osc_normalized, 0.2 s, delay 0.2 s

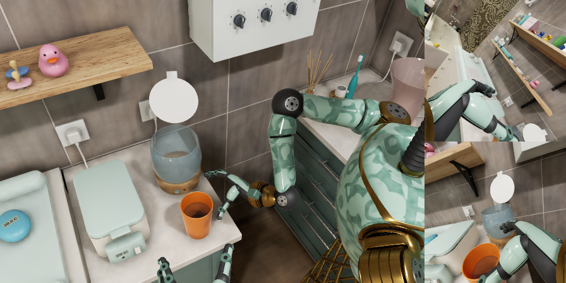R 436 0 148, 74 45 -50, 52 -86 0, 81, tips 12 -28 92, 18 104 95, 3 106 95. L 361 283 402, 41 -91 -3, -88 -40 26, 81, tips 13 10 103, 18 -89 104, 3 -89 105. Camera 264 493 872, 23 -67 -71, -95 -31 0

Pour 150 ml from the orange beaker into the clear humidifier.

[0.054, 0.023, -0.133, 0.000, 0.000, 0.000, -1.00, 0.000, -0.009, -0.012, 0.000, -0.029, 0.015, 0.000, -0.017, 0.010, 0.000, 0.000, 0.000, 0.000, 0.000, 0.000, -1.00, 0.000, 0.000, 0.000, 0.000, 0.000, 0.000, 0.000, 0.000, 0.000]
